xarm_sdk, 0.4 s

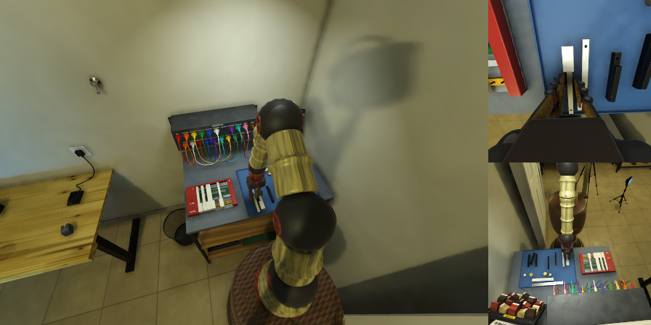R 447 -195 35, 0 0 -100, -33 -95 0, 20. Base. Camera 42 146 963, 54 -36 -77, -55 -84 0
arm.set_servo_cartesian([447.3, -195.2, 35.3, 180.0, 0.2, -19.0])
arm.set_gripper_position(131)
base.move(0.0, 0.0, 0.0)

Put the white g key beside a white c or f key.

arm.set_servo_cartesian([447.3, -195.4, 34.7, 179.9, 0.1, -19.0])
arm.set_gripper_position(54)
base.move(-0.1, 0.0, 0.0)
